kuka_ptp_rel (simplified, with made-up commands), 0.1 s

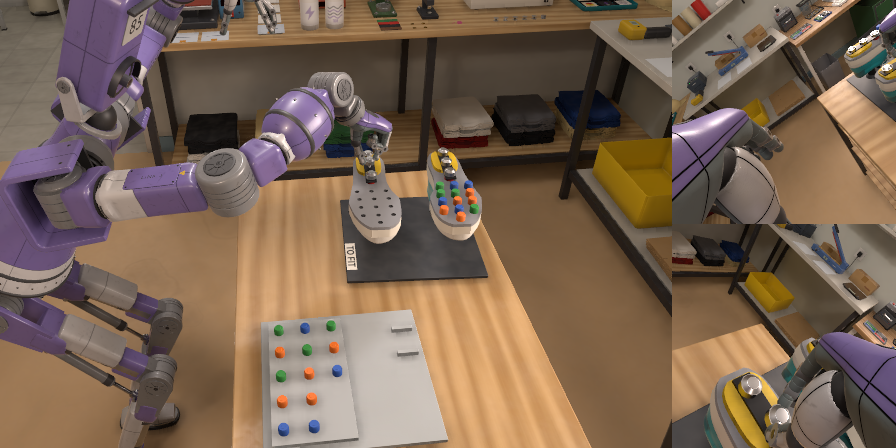R joints 133 18 -80 67 77 -71 26, 678 -7 179, 0 1 -100, 91 42 0, 9, tips 15 30 124, 15 63 125, 7 45 62, -10 43 56. L joints 159 70 -67 105 95 -110 35, 421 331 358, 0 0 -100, -100 0 0, 96, tips 15 12 123, 21 -106 124, 4 -106 125, -13 -107 122. Torso joints 301. Base. Camera 494 -1205 911, 7 79 -60, 100 -10 -1

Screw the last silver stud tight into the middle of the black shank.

R: PTP_REL {A1 -0.22, A2 0.04, A3 -0.06, A4 0.19, A5 -0.20, A6 0.17, A7 0.17}
R: GRIP(0.0)
